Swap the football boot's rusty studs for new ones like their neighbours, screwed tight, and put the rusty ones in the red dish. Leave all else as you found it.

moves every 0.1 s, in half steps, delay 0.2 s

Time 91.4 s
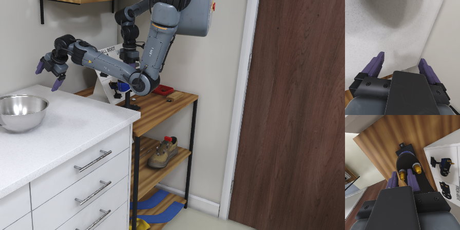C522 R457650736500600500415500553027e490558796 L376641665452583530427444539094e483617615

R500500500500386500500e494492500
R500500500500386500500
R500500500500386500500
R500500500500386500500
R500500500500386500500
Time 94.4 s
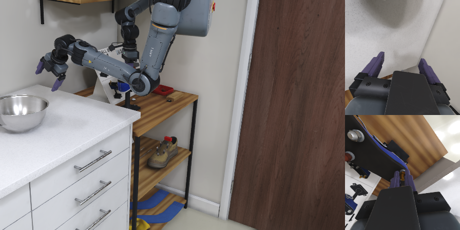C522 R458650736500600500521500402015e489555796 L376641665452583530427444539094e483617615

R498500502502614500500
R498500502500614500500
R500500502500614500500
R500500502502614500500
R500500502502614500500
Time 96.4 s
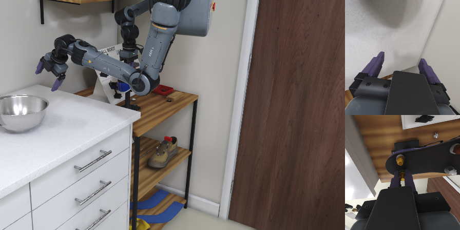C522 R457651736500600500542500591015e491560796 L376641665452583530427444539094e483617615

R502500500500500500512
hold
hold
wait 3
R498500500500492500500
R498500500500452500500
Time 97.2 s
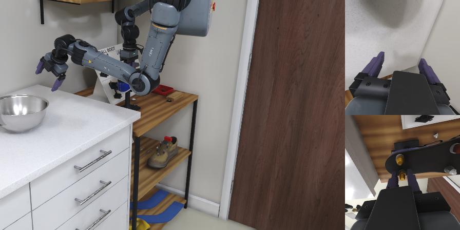C522 R458651736500600500542500591027e492560796 L376641665452583530427444539094e483617615

R500500500500408500500
R500500500500390500500
R500500500500386500500
R500500500500386500500e492490499
R500498500500386500500
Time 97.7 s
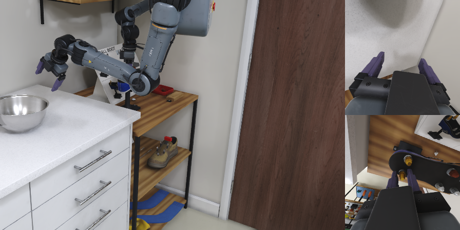C522 R457651736500600500475500597027e491559796 L376641665452583530427444539094e483617615

R498498500500386500500
R500500500500386500500
R500500500500386500500
R500500502500386500500e494492498
R500500500500386500500
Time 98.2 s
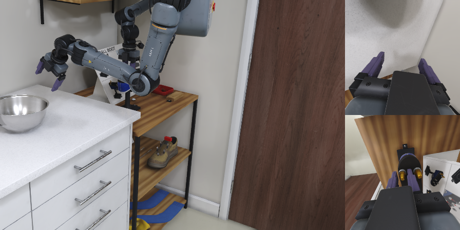C522 R457650736500600500403500522027e490558796 L376641665452583530427444539094e483617615

R500500500500386500500
R502500500500386500500
R500500500500386500500
R498500500500386500500e494490502
R498500500500386500500
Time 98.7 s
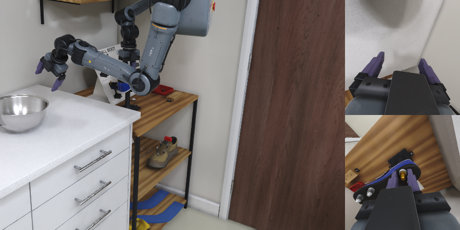C522 R458650736500600500435500424027e489556796 L376641665452583530427444539094e483617615

R500500500500386500500
R502500500498386500500
R502500500498386500500
R500498500500386500500e494492500
R498498500500386500500
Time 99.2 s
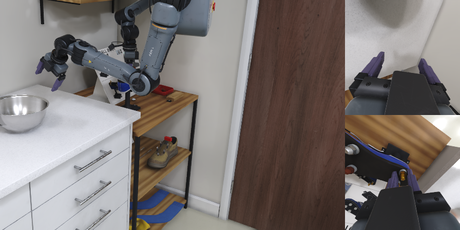C522 R457651736500600500537500407027e489555796 L376641665452583530427444539094e483617615

R498500500500386500500
R500500500500386500500e496494500
R500500500500394500473
R500500500500434500500
R500500500500476500500
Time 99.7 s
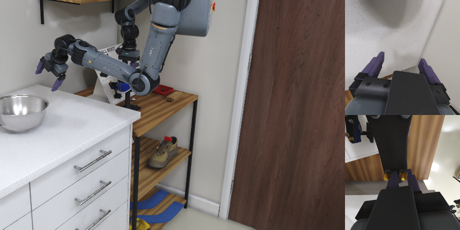C522 R457650736500600500599500489027e487553796 L376641665452583530427444539094e483617615

hold
hold
hold
R500500500500508500500
R500500500500546500500
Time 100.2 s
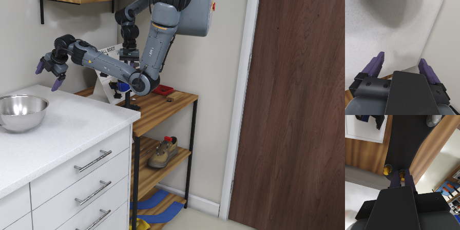C522 R457650736500600500600500509015e487553796 L376641665452583530427444539094e483617615

R500500500500586500500e500500500
R500500500500602500500
R500500500500606500500
R500500500500606500500
R500500500500606500500
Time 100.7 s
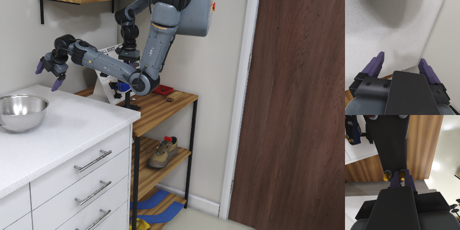C522 R457650736500600500585500448015e488554796 L376641665452583530427444539094e483617615

R500500500500606500500e502502500
R500500500500606500500
R500500500500606500500
R500500502500606500500
R500500502500606500500
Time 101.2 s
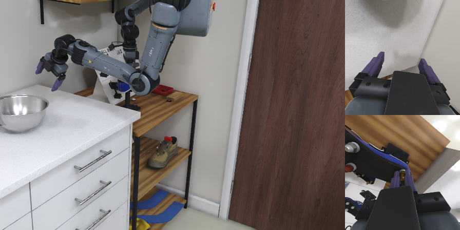C522 R458650736500600500501500400015e489555796 L376641665452583530427444539094e483617615

R500500502502608500500e498500500
R500500502502606500500
R500500502500606500500
R500500502500606500500
R500500502500606498500
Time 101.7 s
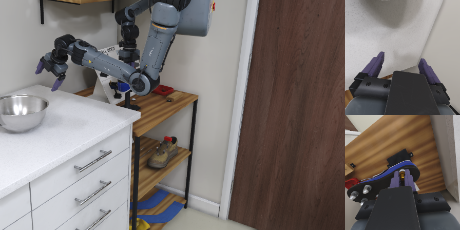C522 R457650735500600500416500447015e490557796 L376641665452583530427444539094e483617615

R500500502500606498500
R500500502502604500500e498500500
R500500502502582500500
R500500502500558498500
R500500502500548500500
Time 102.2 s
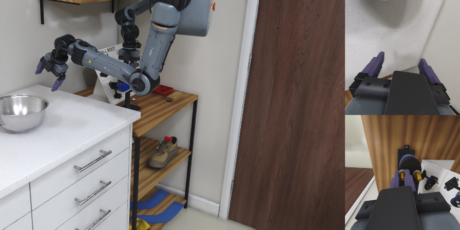C522 R457651735500600500409500540015e490558796 L376641665452583530427444539094e483617615

R500500502500546500500
R500500502500546500500
R500500502500544500500
R500500500500530500500
hold
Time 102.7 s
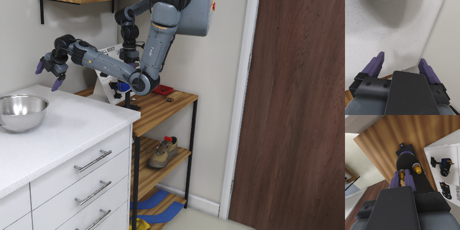C522 R458651736500600500434500575016e491558796 L376641665452583530427444539094e483617615

hold
R498500500500504500511
hold
hold
hold
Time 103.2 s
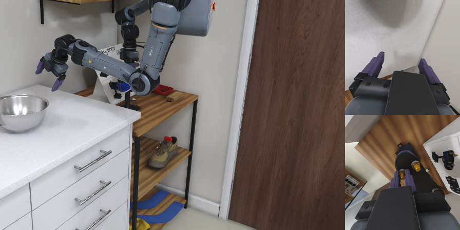C522 R457651736500600500441500581021e491559796 L376641665452583530427444539094e483617615

R502496500
R502476500e490476501
R502456506500506500500e491452509
R503452538500534500500e527448520
R509464571500566498500e564456529
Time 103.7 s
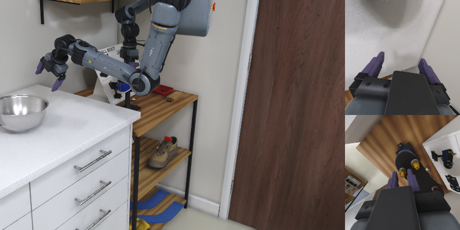C522 R457645736500600500443500582027e490553797 L376641665452583530427444539094e483617615

R515482593500588498500e588468528
R515496601500598500500e593470523
R513504597500594500500
R510508587500582500500
R510522559500558500500
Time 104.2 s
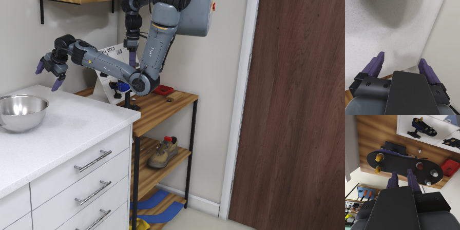C522 R460641760500600500519500598027e511544804 L376641665452583530427444539094e483617615

R506534532502532500500
R501540514502514500500
R498538504
R500524500
hold
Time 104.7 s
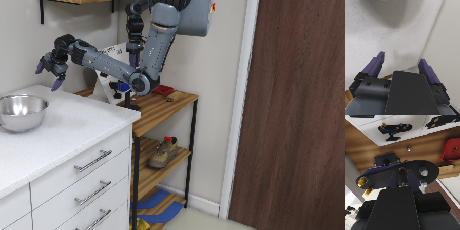C522 R461650769501600500548500588027e515545804 L376641665452583530427444539094e483617615

hold
hold
R500500500500500500473
hold
hold
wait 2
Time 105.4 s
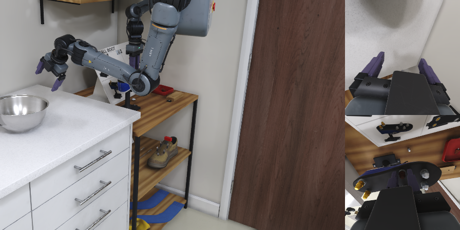C522 R461650769500600500547500588016e515545804 L376641665452583530427444539094e483617615

hold
R502500500500488500500
R500500500500470500500
R500500500500444500500
R500500500498416500500
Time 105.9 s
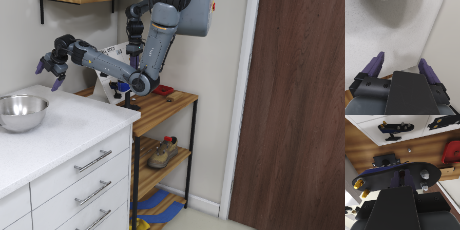C522 R461650769500600500538500592015e515545804 L376641665452583530427444539094e483617615

R502500500498398500500
R502500500500394502500
R502500500500394500500
R500500500500394500500
R500500500500394500500
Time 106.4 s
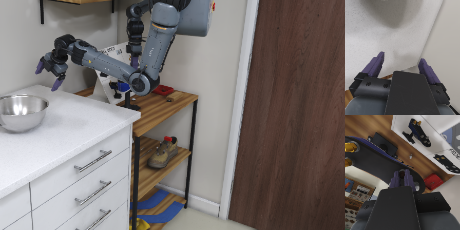C522 R461650769500600500450500586015e515545804 L376641665452583530427444539094e483617615

R500500500500394500500
R502500500500394500500
R500500502500394500500
R500500502500394500500
R500500502500394500500e496496500
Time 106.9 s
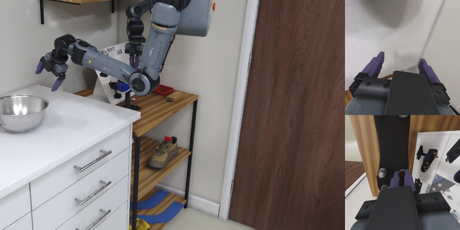C522 R461650769500600500400500503015e516545804 L376641665452583530427444539094e483617615

R500500502500392500500
R500500502500392500500
R500500500500394500500
R500500500500394502500
R500500500500394502500
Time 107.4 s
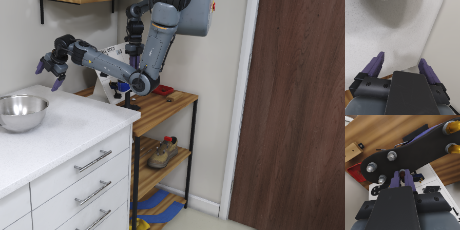C522 R462650769500600500445500416015e515545804 L376641665452583530427444539094e483617615

R500500500500394500500
R500500500500394500500
R500500500500394502500e498490502
R500500500500394502500
R500500500500394500500
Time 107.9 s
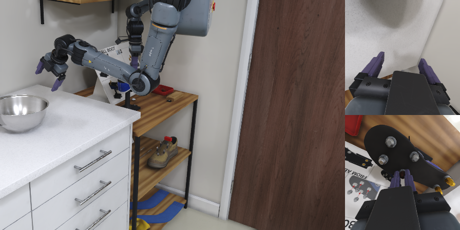C522 R462650769500600500542500409015e515544804 L376641665452583530427444539094e483617615

R500500500500392500500
R500500500500394500500
R500500500500394500500
R500500500500392500500
R500500500500418500500
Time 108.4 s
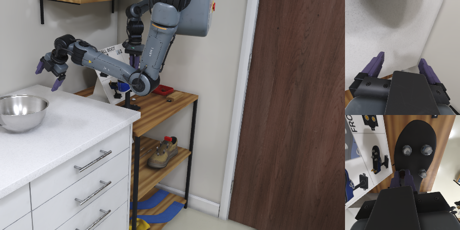C522 R461650769500600500599500488015e515544804 L376641665452583530427444539094e483617615

R500500500500462500500
R500500500500490500500
hold
hold
R500500500500500500512
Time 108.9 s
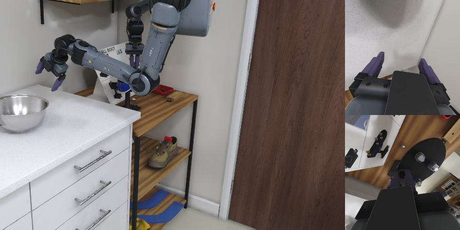C522 R461650769500600500597500525015e515544804 L376641665452583530427444539094e483617615

hold
hold
hold
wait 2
R500500500500526500500
R500500500500572500500
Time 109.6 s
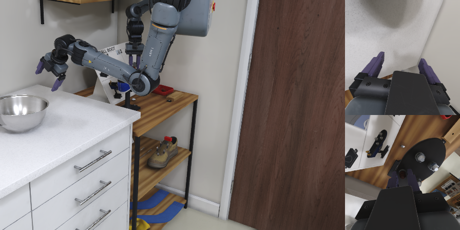C522 R461650769500600500597500525027e515544804 L376641665452583530427444539094e483617615

R500500500500604500500
R502500500500614500500
R500500500500614500500
R500500500500614500500
R500500500500614500500e496496500
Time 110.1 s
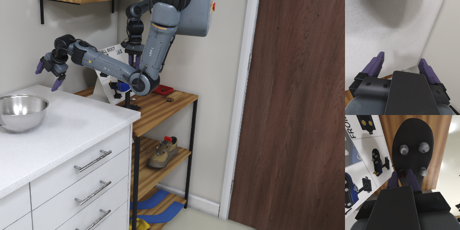C522 R462650769500600500579500439027e515545804 L376641665452583530427444539094e483617615

R500500500500614500500
R498500500500614500500
R502502500500614500500
R500500500500614500500
R500500500500614500500
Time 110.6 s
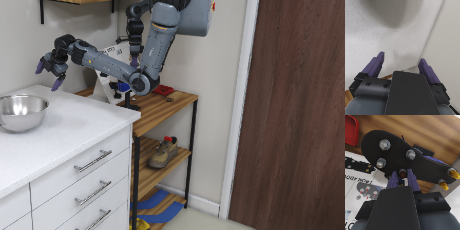C522 R462650769500600500483500401027e515545804 L376641665452583530427444539094e483617615

R500500500500614500500
R500500500500614500500
R500500500500614500500
R500500500500614500500e498494502
R500498500500614500500
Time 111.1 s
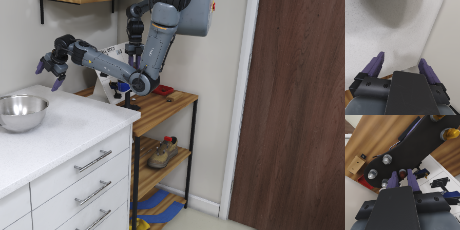C522 R462650769500600500405500470027e516545804 L376641665452583530427444539094e483617615

R500498500500614500500
R502502500498614498500
R500500500498614500500
R500500500500614500500
R500500500500614498500
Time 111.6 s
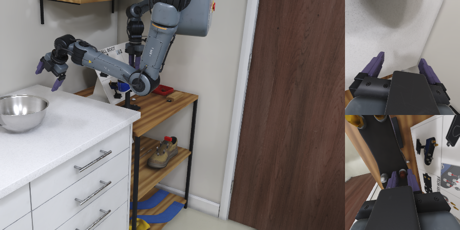C522 R462650769500600499429500570027e516545804 L376641665452583530427444539094e483617615

R500500500500614498500
R498500500500614500500
R500500500500588500473
R500500500500542500500
hold
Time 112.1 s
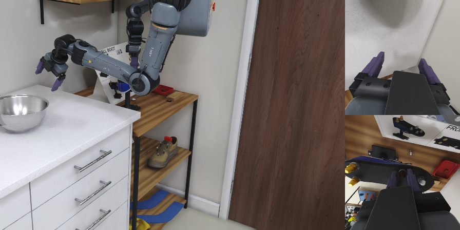C522 R462650769500600500522500598027e516546804 L376641665452583530427444539094e483617615

hold
R500500500500500500500
hold
R500500500500474500500
R500500500500428500500
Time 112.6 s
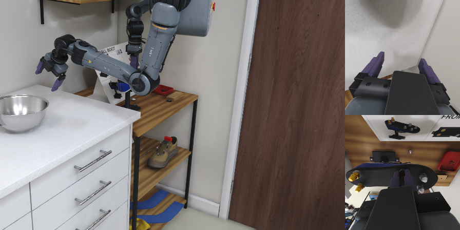C522 R461650769500600500527500596015e516546804 L376641665452583530427444539094e483617615

R500500500500396500500e496492502
R500500500500388500500
R500500500500386500500
R500500500500386500500
R500500500500386500500
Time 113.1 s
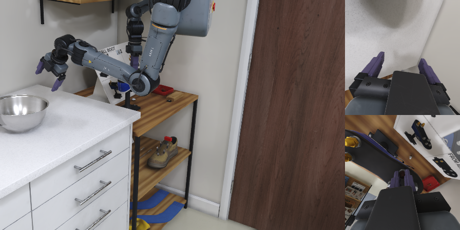C522 R461650769500600500441500581015e515545804 L376641665452583530427444539094e483617615

R500500500500386500500
R500500500500386500500
R500500500500386500500
R500500500500384500500
R500500500500384500500
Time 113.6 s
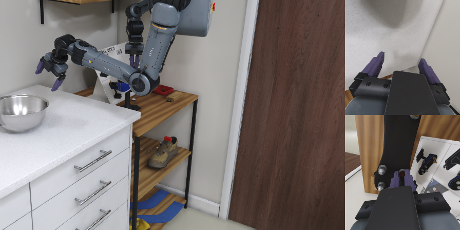C522 R461650769500600500401500485015e515545804 L376641665452583530427444539094e483617615

R500500500500386500500
R500500500500386500500e498492502
R500500500500386500500
R500500500500386500500
R500500500500386500500
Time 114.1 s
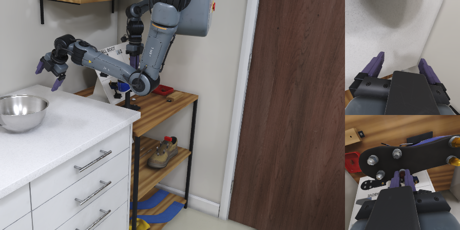C522 R461650769500600500468500405015e515544804 L376641665452583530427444539094e483617615

R500500500500386500500
R500500500500386500500
R500500500500386500500
R500500500500386500500
R500500500500386500500
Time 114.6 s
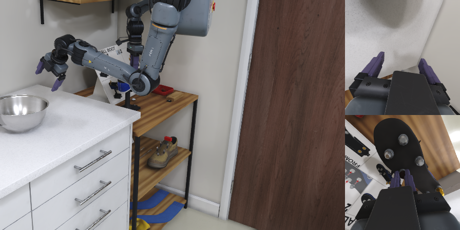C522 R461650769500600500569500428015e515545804 L376641665452583530427444539094e483617615

R500500500500386500500
R500500500500386500500e498492502
R500500500500412500500
R500500500500458500500
hold
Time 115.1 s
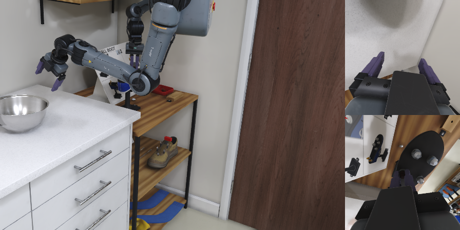C522 R461650769500600500598500520015e515544804 L376641665452583530427444539094e483617615

hold
R500500500500500500512
hold
hold
hold
R500500500500508500500
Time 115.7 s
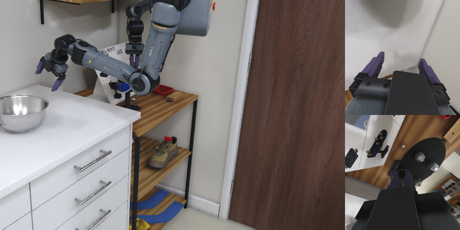C522 R461650769500600500597500525027e515544804 L376641665452583530427444539094e483617615

R500500500500548500500
R500500500500592500500
R500500500500610500500
R500500502500614500500
R500500502500614500500
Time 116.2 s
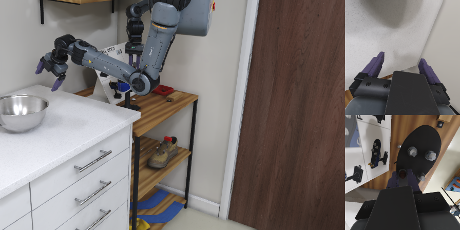C522 R461650769500600500595500468027e515544804 L376641665452583530427444539094e483617615

R502500500500614500500
R500500500500614500500
R500500500500614500500
R500500500500614500500e500496502
R500500500500614500500
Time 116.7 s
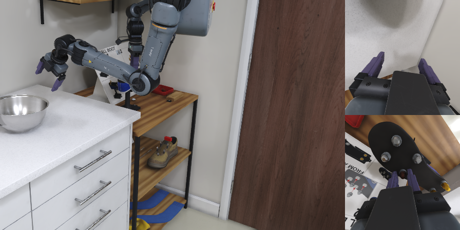C522 R461650769500600500515500401027e515545804 L376641665452583530427444539094e483617615

R498500500500614500500
R502500498500614500500
R500500500500614500500
R500500500500614500500
R500500500500614500500
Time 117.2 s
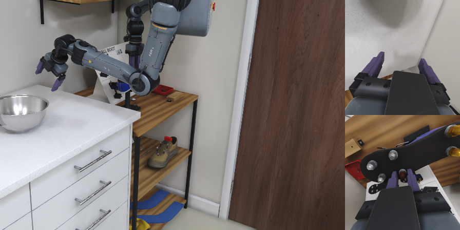C522 R462650769500600500419500441027e516545804 L376641665452583530427444539094e483617615

R500500500500614500500
R500500500500614500500e496498500
R500500500498614500500
R498500500498614500500
R502500500500614498500
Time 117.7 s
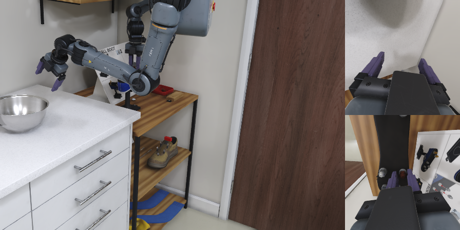C522 R461650769499600500410500544027e516545804 L376641665452583530427444539094e483617615

R500500500500614498500
R498500500500614500500
R500500500500614500500
R500500500500606500473
R500500500500566500500
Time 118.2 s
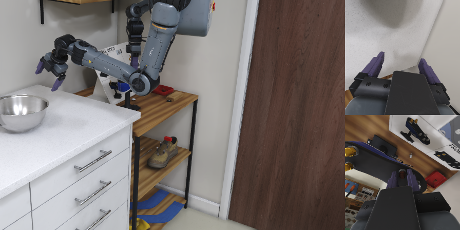C522 R461650769500600500498500600027e516546804 L376641665452583530427444539094e483617615

R500500500500524500500
hold
hold
hold
R500500500500492500500e496492502
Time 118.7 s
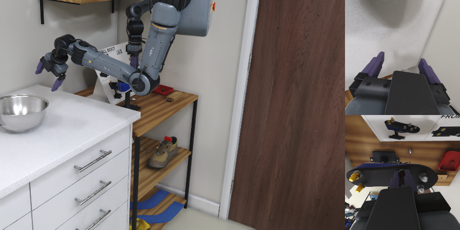C522 R461650769500600500527500596015e516546804 L376641665452583530427444539094e483617615

R500500500500450500500
R500500500500408500500
R500500500500390500500
R500500500500386500500
R500500500500386500500
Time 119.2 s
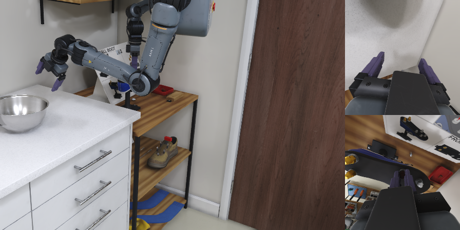C522 R461650769500600500470500595015e515545804 L376641665452583530427444539094e483617615

R500500500500386500500
R500500500500386500500
R500500500500386500500
R500500500500386500500
R500500500500386500500
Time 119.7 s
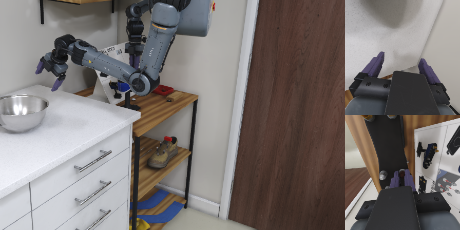C522 R461650769500600500402500518015e515545804 L376641665452583530427444539094e483617615

R500500500500386500500e500494502
R500500500500386500500
R500500500500386500500
R500500500500386500500
R500500500500386500500
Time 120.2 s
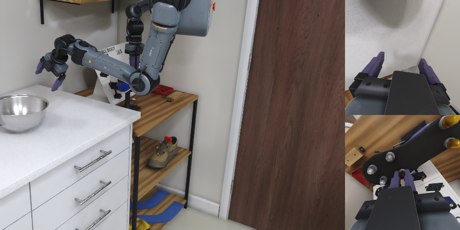C522 R461650769500600500439500421015e515545804 L376641665452583530427444539094e483617615

R500500500500386500500
R500500500500386500500
R500500500500386500500e498492502
R500500500500384500500
R500500500500384500500
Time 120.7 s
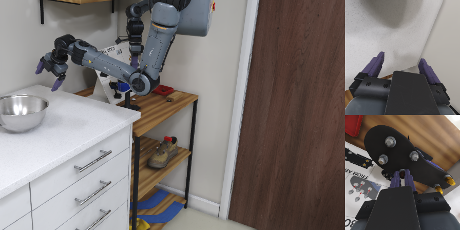C522 R461650769500600500542500409015e515544804 L376641665452583530427444539094e483617615

R500500500500386500500
R500500500500386500500
R500500500500386500500
R500500500500394500500
R500500500500434500500
